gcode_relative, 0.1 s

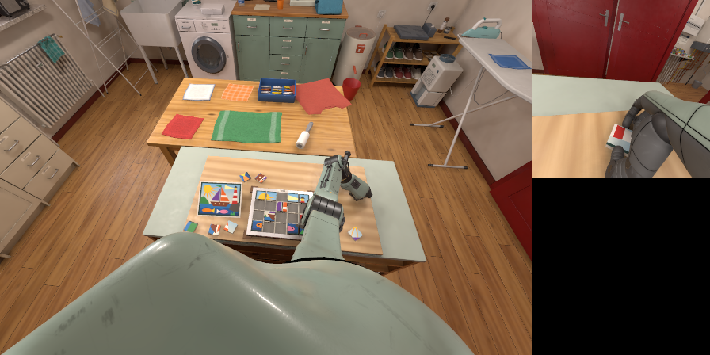R 756 121 17, 34 3 -94, 11 -99 1, 23, tips 22 27 129, 23 86 130, 8 52 83, -13 48 74. Base. Head 46 55. Camera 80 52 892, 39 41 -82, 72 -69 0

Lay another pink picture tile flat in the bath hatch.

G91 G1 X0.2 Y0.1 Z5.6 A0.0 B0.0 C0.0 S8.0
M100 (middle) 0.0 0.3 -1.7
M100 (ring) 0.0 1.0 -1.3
